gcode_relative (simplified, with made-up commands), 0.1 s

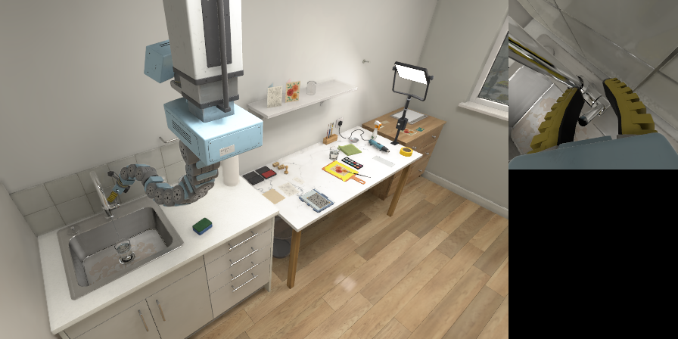R 734 322 276, 37 56 -74, 82 -58 -2, 33. Base. Camera -769 380 1361, 67 -47 -58, -58 -82 0

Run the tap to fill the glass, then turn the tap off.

G91 G1 X-1.1 Y-2.4 Z2.4 A0.0 B-0.3 C0.0 S32.0
